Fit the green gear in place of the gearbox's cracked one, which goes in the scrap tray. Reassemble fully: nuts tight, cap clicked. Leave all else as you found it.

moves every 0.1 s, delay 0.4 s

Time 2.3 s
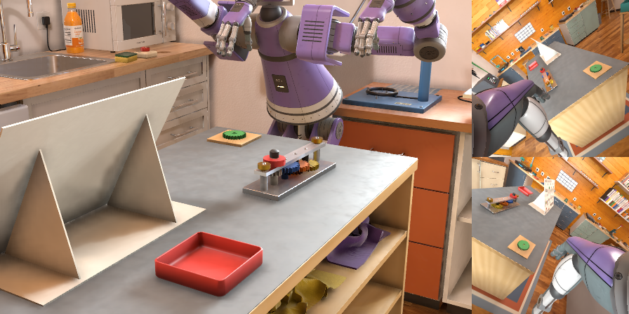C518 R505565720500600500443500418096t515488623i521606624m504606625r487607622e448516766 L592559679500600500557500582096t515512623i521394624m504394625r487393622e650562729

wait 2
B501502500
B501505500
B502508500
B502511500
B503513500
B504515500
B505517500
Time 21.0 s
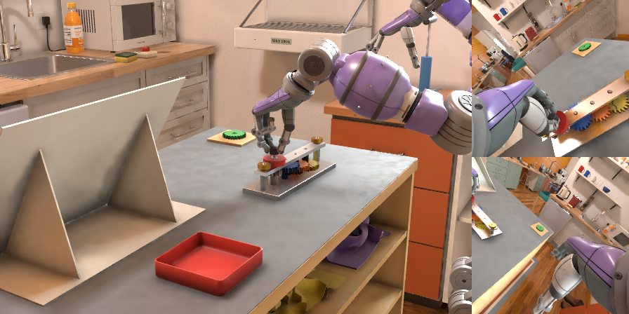C518 R603565656500600500406500535096t515488623i521606624m504606625r487607622e634516723 L521594569500600500582500442012t516467624i524440625m507441625r490458556e606573536

L500499500t500491498i499504499m500504498
L500497500t500492498
L500495499t500493498i499503499m500503499
L504494494500503501500
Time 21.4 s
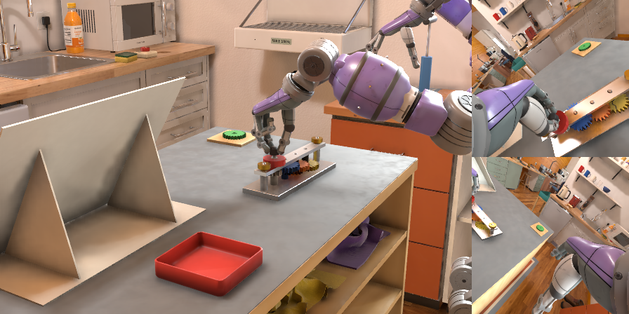C518 R603565656500600500406500535096t515488623i521606624m504606625r487607622e634516723 L521594570500600500582500442012t516468624i524440625m506441625r490457556e606573536

L508495486500507501500t500494498r500501501
L514502474500511500500
L519511464500515499500i500503499
L521517461500517500500r500500501
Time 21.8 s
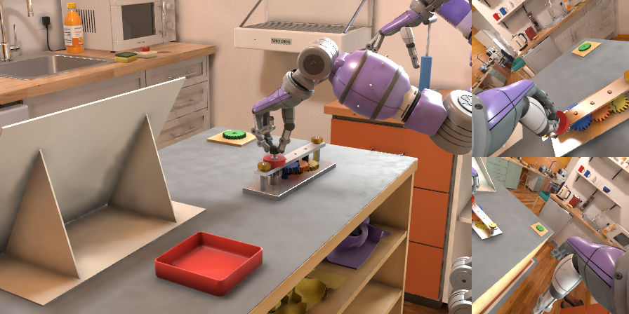C518 R603565656500600500406500535096t515488623i521606624m504606625r487607622e634516723 L522593569500600500581500442013t515468624i523439625m506440626r490457556e606572536

L521521461500518500500
L518529468500517500500e509494493
L513536477500517499500e503502499
L507534487500514499500i499503499e496510504
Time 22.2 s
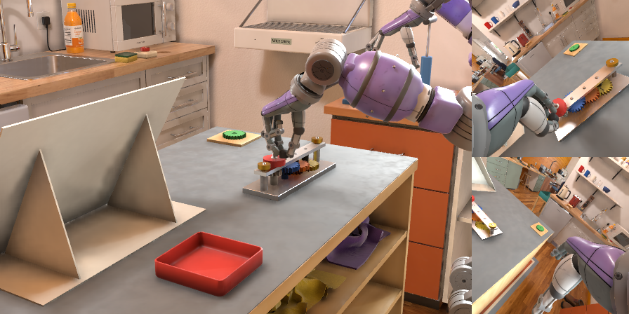C518 R603565656500600500406500535096t515488623i521606624m504606625r487607622e634516723 L528595557500600500569501428013t515468624i524439625m506440626r490458557e613568530

L502526496500510500500t500493498i499504499m500504498e493514506
L501517499499505500500i499503499r500500499
L501509500t500495499m500503499
Lr500500501
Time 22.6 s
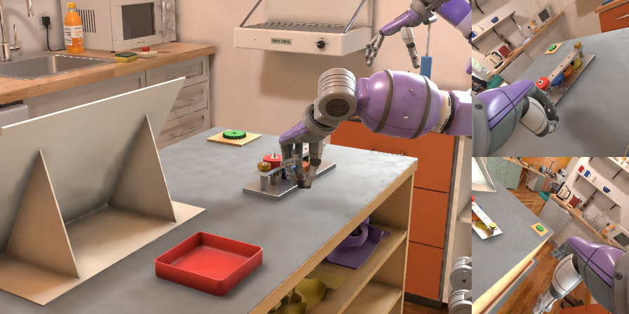C518 R603565656500600500406500535096t515488623i521606624m504606625r487607622e634516723 L535608545500600501549501413013t515468624i524440625m506440626r490457557e615569529

L500501500
Li500502499
hold
Lt500495499m500502499
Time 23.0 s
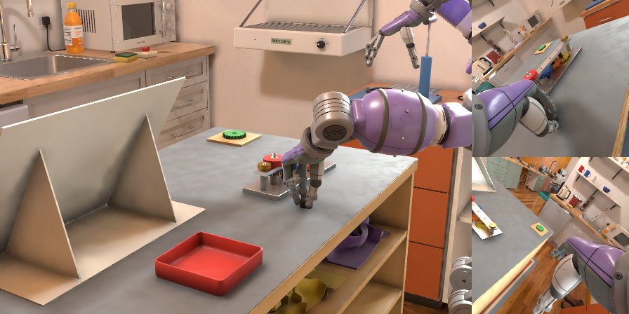C518 R603565656500600500406500535096t515488623i521606624m504606625r487607622e634516723 L535614544500600501543501410014t515469624i523440625m506440625r490457557e614571530

Lt500498500i500501500m500501500
L500501500t500501500i499500500m500499500
Lt500501500i500499500m500499500
Lt500502500i500498500m500498500
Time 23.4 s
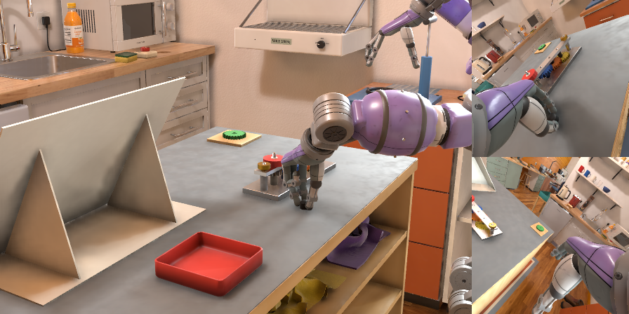C518 R603565656500600500406500535096t515488623i521606624m504606625r487607622e634516723 L535614544500600500543500410014t515469624i524440625m506440626r490457558e614571530

Lt500503500i500497500m500497500
Lt500505500i500495500m500494500r500500501
L500499500t500510500i500490500m500488500r500502504
L500497500t500514500i500485501m500484500r500501505
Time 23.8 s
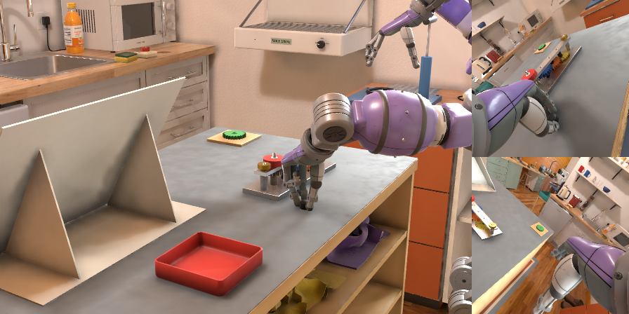C518 R603565656500600500406500535096t515488623i521606624m504606625r487607622e634516723 L535615544500600500543500410016t515470624i524439625m506439626r490457558e614571530

L500494500t500517500i500482501m500482500r500501505
L500490500t500517500i500483500m500484500r500501504
L500483501500497500500t500510499m500489499
L499475502500493500500
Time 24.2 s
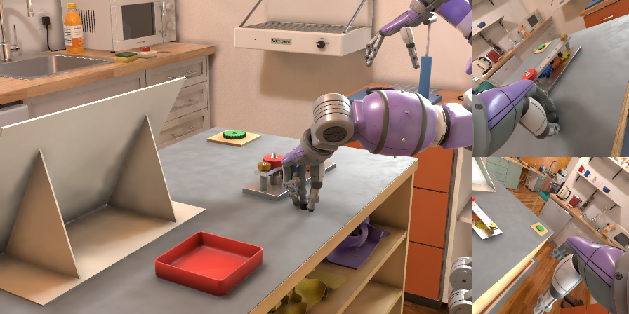C518 R603565656500600500406500535096t515488623i521606624m504606625r487607622e634516723 L535614544500600500543500410032t515478625i524431625m506430626r490459561e614571530

L496464506500488500500t500501500r500500501
L493457513500485500500
L487463524500483500500
L481474535500483500500
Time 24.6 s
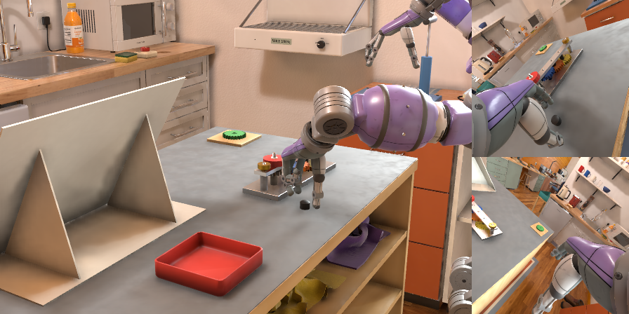C518 R603565656500600500406500535096t515488623i521606624m504606625r487607622e634516723 L535609544500600500546500411068t515495624i524412626m506411625r490460565e615568529

L477486541500483500500
L476493542500484500500
L481501534500487500500
L488506523500491500500
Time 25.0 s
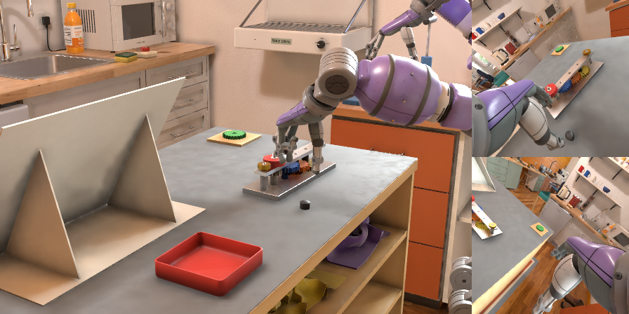C518 R603565656500600500406500535096t515488623i521606624m504606625r487607622e634516723 L531593552500600500565500424070t515496624i524411625m506410625r490460566e612568530

L494507511501495501500
L498506503
L500504500500500500500
L500502500
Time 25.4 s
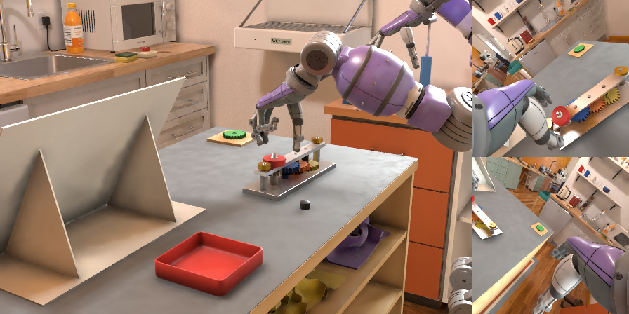C518 R603565656500600500406500535096t515488623i521606624m504606625r487607622e634516723 L522591568501600500580499440070t515495625i524411625m506410625r490460566e605572537

hold
hold
L500507499500500501500t500498500i500502500m500502500
L500514499t500496500i500505500m500505500
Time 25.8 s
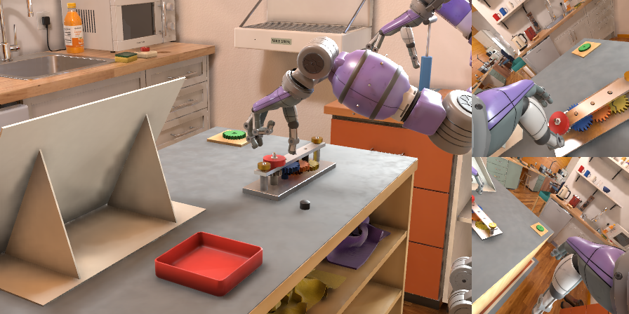C518 R603565656500600500406500535096t515488623i521606624m504606625r487607622e634516723 L521593570500600500581500442070t515495625i524411625m506410625r490460566e605573537

L500514499t500496500
L500510500t500496500i500505500m500505500
L500507501t500496500i500505500m500505500
L500504500t500496500i500505500m500505500
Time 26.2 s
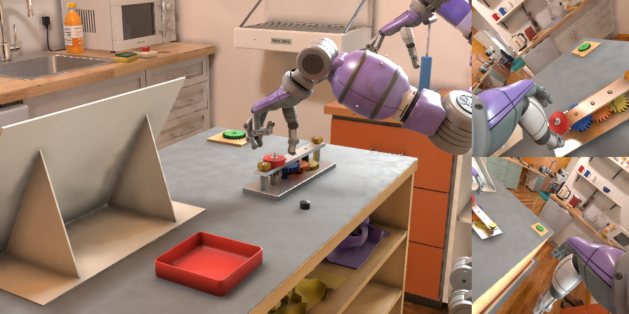C518 R603565656500600500406500535096t515488623i521606624m504606625r487607622e634516723 L521595569500600500581500442068t515495625i524412625m506411625r490460566e606574536

L500502500t500496500i500505500m500505500
Lt500496500i500505500m500505500
Lt500496500i500505500m501505500
Lt500496500i500505500m501505500
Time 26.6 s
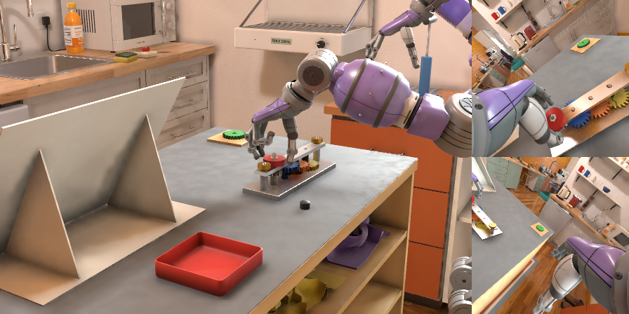C518 R603565656500600500406500535096t515488623i521606624m504606625r487607622e634516723 L521599570500600500581500442057t515490625i524419625m506418625r490460566e607574535

Lt500496500i500505500m500504500
Lt500501500i500501500m500505500
Lt500499500i500501500m499500500
Lt500493499i500503499m500501499r500500499
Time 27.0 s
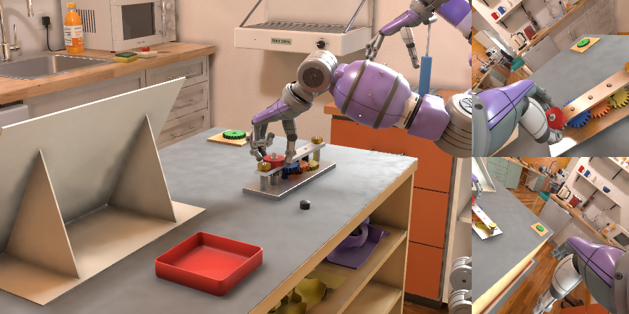C518 R603565656500600500406500535096t515488623i521606624m504606625r487607622e634516723 L521599569500600500581500442046t515485625i524425625m506424625r490460566e607574535

Lt501487498i499506499m500503499r500500497
L500499500t501486498i499507499m500505499
L500497500m500506499r500500497
L500493500t501487498i499509498m500507498r500500497
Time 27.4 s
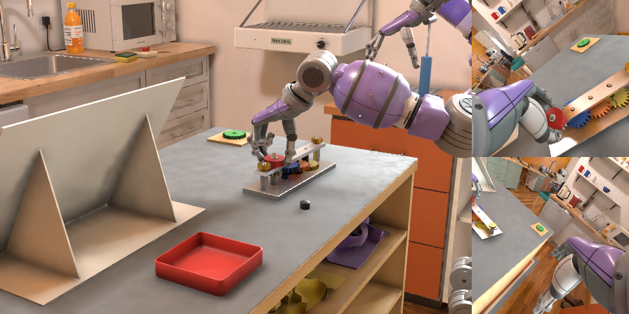C518 R603565656500600500406500535096t515488623i521606624m504606625r487607622e634516723 L521599569500600500581500442044t515485625i524426626m506426625r490460566e607574535

L500490500
L500486500r500500497
L498484500500499500500
L487487500500495500500t501486498i499507499r500499497
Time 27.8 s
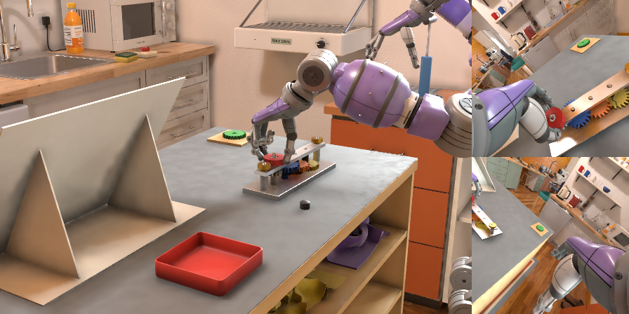C518 R603565656500600500406500535096t515488623i521606624m504606625r487607622e634516723 L521598569500600500581500442042t515483624i524427625m506427625r490460562e607574536

L474494501500490500500
L462503502500486500500
L454510501499483500500r500499498
L452516501499482501500
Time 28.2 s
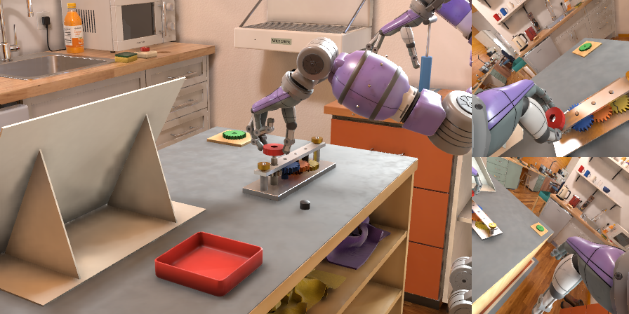C518 R603565656500600500406500535096t515488623i521606624m504606625r487607622e634516723 L519592569500600500583500444042t515484624i524427625m506427625r490459559e603573538

L455521502499482501500
L465531501499482501500
L476537500499483502500
L487535499499487502500
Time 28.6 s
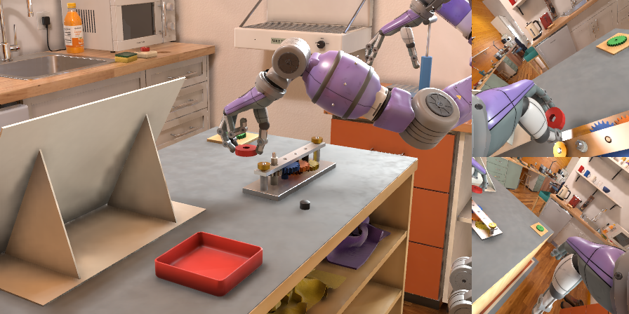C518 R603565656500600500406500535096t515488623i521606624m504606625r487607622e634516723 L501596570500600500594500465042t515484624i524427625m506427625r490458556e591574552

L495526500500491501500
L499517500
L499509500500498501500
hold
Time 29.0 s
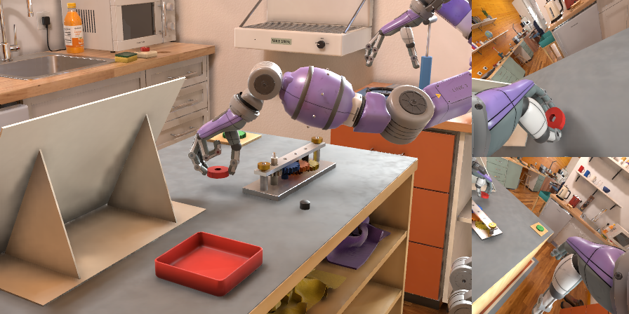C518 R603565656500600500406500535096t515488623i521606624m504606625r487607622e634516723 L490609571500600500599500487042t515484624i524427625m506427625r490458556e586577561

hold
hold
L500501500t500493499i500504499m500503499
Lt500499500i500501500m500501500
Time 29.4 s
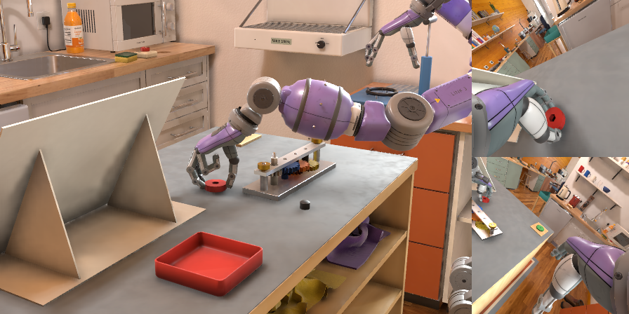C518 R603565656500600500406500535096t515488623i521606624m504606625r487607622e634516723 L490614571499600500600501492042t515484624i524427625m506427625r490458556e587579561

L500501500t500501500i500499500m500499500
Lt500501500i500498500m500498500
Lt500502500i500497500m500497500
Lt500503500i500497500m500497500
L500499500t500505500i500493500m500493500r500501504
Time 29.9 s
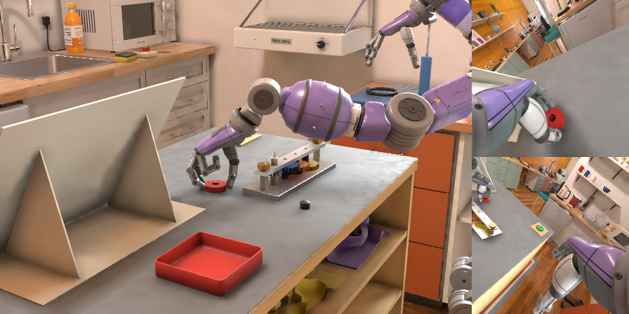C518 R603565656500600500406500535096t515488623i521606624m504606625r487607622e634516723 L490614571499600500600501492044t515485624i524426625m506426625r490458556e587579561

L500497500t500503500r500501505
L500494500m500495500r500501505
L501490500500501500500r500501506e500494497
L503481499500508500500e499488495
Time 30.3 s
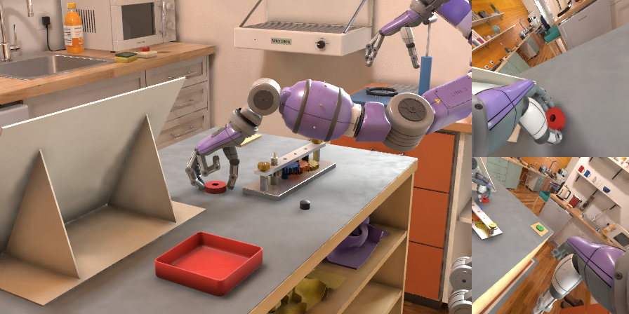C518 R603565656500600500406500535096t515488623i521606624m504606625r487607622e634516723 L490614571499600500600501492051t515488624i524422625m506422625r490458557e587579561

L506472498500514500500r500500504
L517466494500517500500
L530464491500518499500r500500501
L541469487500518499500
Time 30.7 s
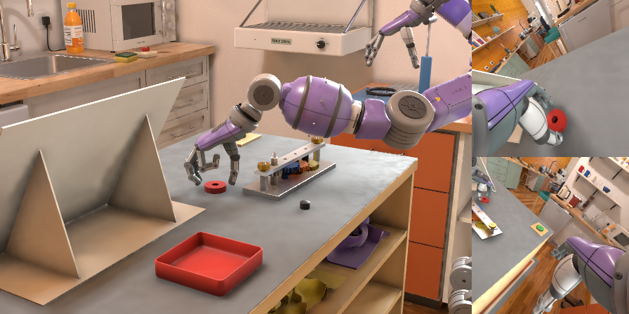C518 R603565656500600500406500535096t515488623i521606624m504606625r487607622e634516723 L490610571499600500599501487058t515490624i524418625m506417625r490460564e587577560

L545479486500518499500
L538492488500518499500
L526500492501517499500
L514504496501511499500
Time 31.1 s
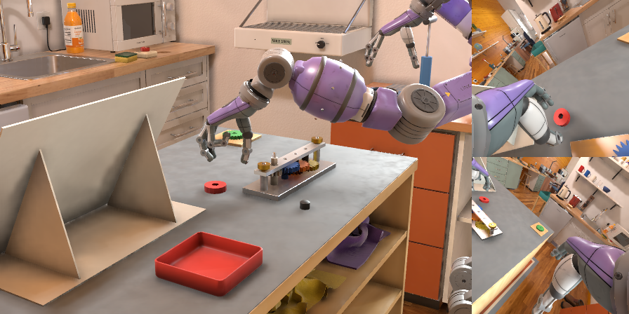C518 R603565656500600500406500535096t515488623i521606624m504606625r487607622e634516723 L501595567499600500593501462058t515490624i524418625m506417625r490460566e592573550

L504505499
L501504500
L500503500
hold
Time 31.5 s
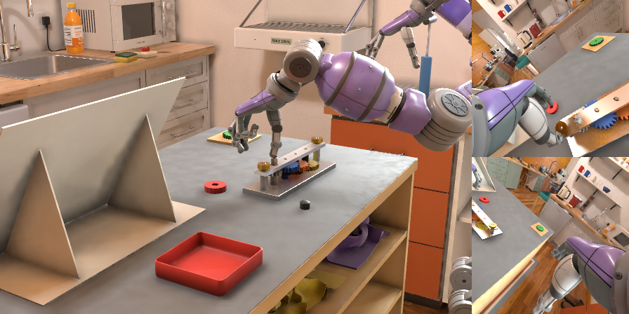C518 R603565656500600500406500535096t515488623i521606624m504606625r487607622e634516723 L513594563499600500582501442058t515490624i524418625m506417625r490460566e599573542

hold
hold
L499507500t500499500m500501500
L499514501500500499500
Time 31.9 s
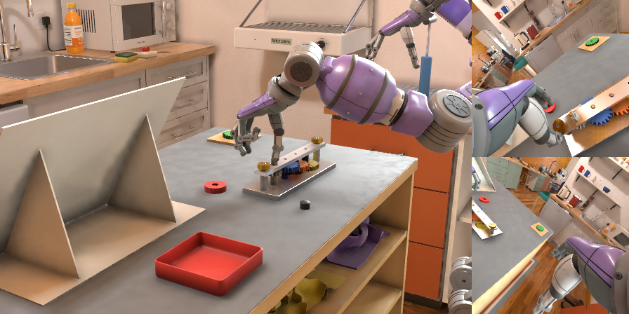C518 R603565656500600500406500535096t515488623i521606624m504606625r487607622e634516723 L513595563499600500581501442058t515490624i524418625m506417625r490460566e600574541

L499513501
L499508501
L500503508
L500501516
L495500517
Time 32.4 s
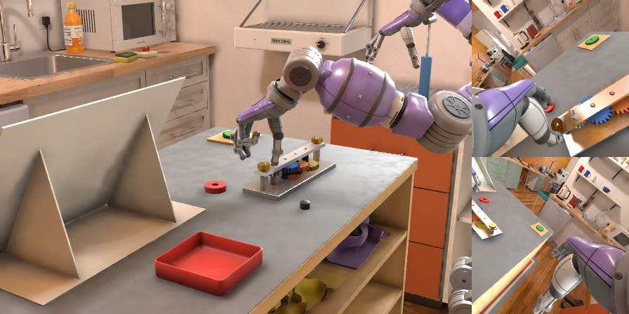C518 R603565656500600500406500535096t515488623i521606624m504606625r487607622e634516723 L513599563500600500581500442057t515489624i524418625m506418625r490460566e600575542

L490500513
L486500508t500497500
L485500503t499496500
L485500498t497494500
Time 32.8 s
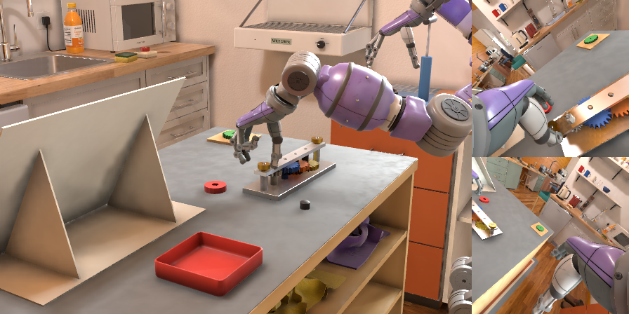C518 R603565656500600500406500535096t515488623i521606624m504606625r487607622e634516723 L513600567500600500581500442057t515490624i524418625m506418625r490460566e599576543

L487500493t494493500
L491501488t490494500
L496501485t489498499
L503501486t492502499
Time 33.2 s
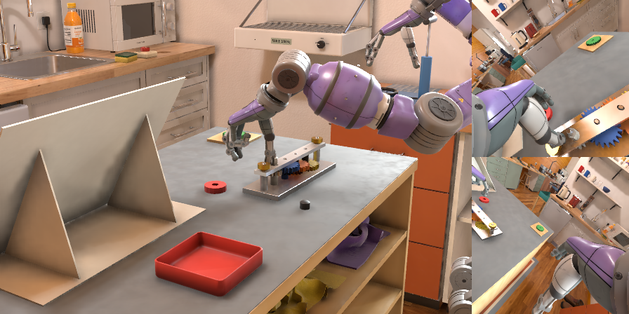C518 R603565656500600500406500535096t515488623i521606624m504606625r487607622e634516723 L508600571501600500582500442060t521493624i524418625m506418625r490460566e594576549

L507500488t495505500
L510500491t497508500
L512500495t500510501
L513500500t503510501
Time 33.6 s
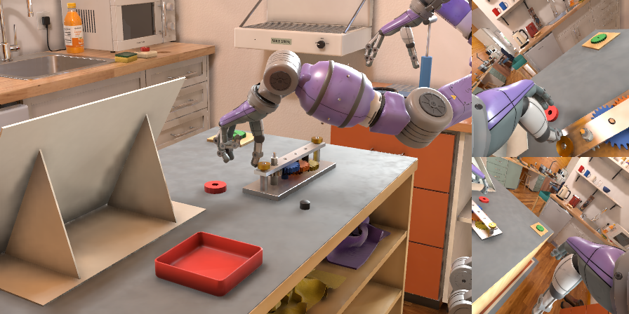C518 R603565656500600500406500535096t515488623i521606624m504606625r487607622e634516723 L504600567501600500582500442049t514482624i524418625m506418625r490460566e592574550

L512500505t506509501
L508500510t508506500
L505500512t509503500
L500500513t509499501
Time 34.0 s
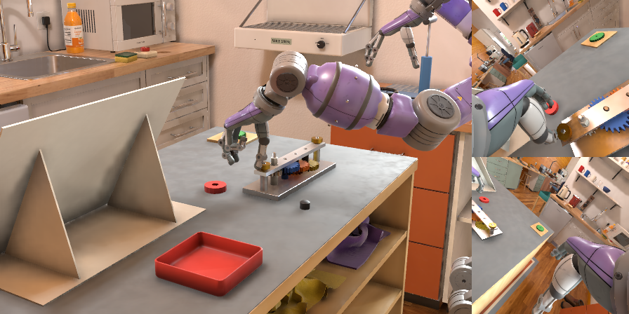C518 R603565656500600500406500535096t515488623i521606624m504606625r487607622e634516723 L508600563500600500581500442053t507485624i524418625m506418625r490460566e596575546

L495500512t508495501
L490500510t506492501
L488500506t503489500
L487500501t499487500
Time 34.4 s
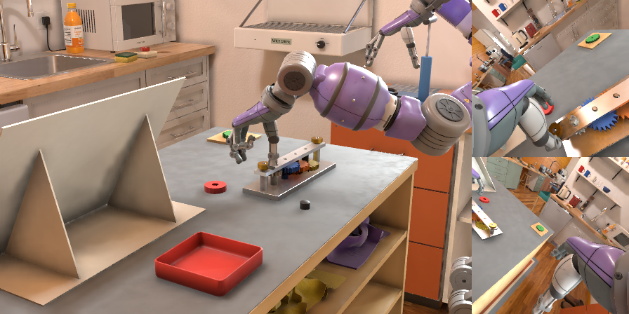C518 R603565656500600500406500535096t515488623i521606624m504606625r487607622e634516723 L511600567500600500581500442064t512497624i524418625m506418625r490460566e598576544

L488500495t495489500
L491500490t493492500
L496500486t491497500
L502500487t493501500
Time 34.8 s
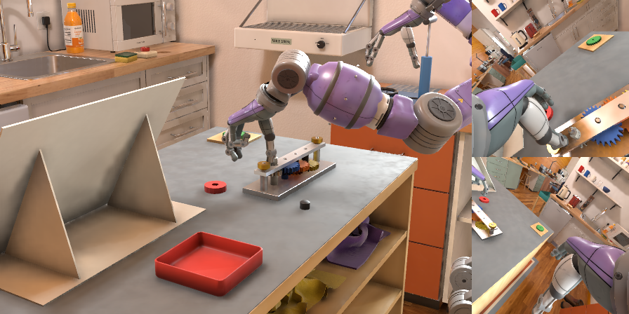C518 R603565656500600500406500535096t515488623i521606624m504606625r487607622e634516723 L508600570501600500582500442061t523493624i524418625m506418625r490460566e593576549

L506500488t493505500
L510500491t495508500
L512500495t498511500e511500486
L513501500t501513501
